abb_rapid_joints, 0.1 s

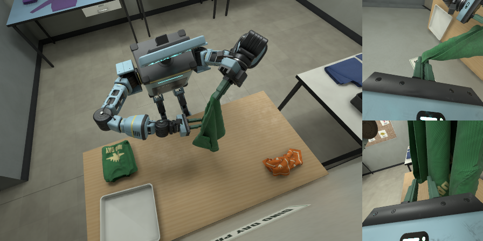R joints 129 35 -98 101 -16 20 -68, 531 50 336, 10 97 -21, 99 -11 -1, 24. L joints 146 17 -53 48 -76 85 -125, 604 76 643, 40 -77 -50, 6 57 -82, 3. Torso joints 393. Base. Camera 917 -139 1131, -48 11 -87, 34 94 -7
T_ROB_R: MoveAbsJ [128.9,34.9,-98.4,100.7,-16.1,20.5,-67.6], vmax, fine, tool0;
T_ROB_R: g_MoveTo 24.3;
T_ROB_L: MoveAbsJ [145.8,17.3,-52.8,48.4,-75.9,84.5,-124.6], vmax, fine, tool0;
T_ROB_L: g_MoveTo 2.6;
Set_torso [392.7];
Set_base [0.0,0.0,0.0];

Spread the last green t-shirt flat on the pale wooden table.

T_ROB_R: MoveAbsJ [129.2,35.1,-98.7,101.8,-16.3,19.7,-67.3], vmax, fine, tool0;
T_ROB_R: g_MoveTo 38.3;
T_ROB_L: g_MoveTo 0.0;
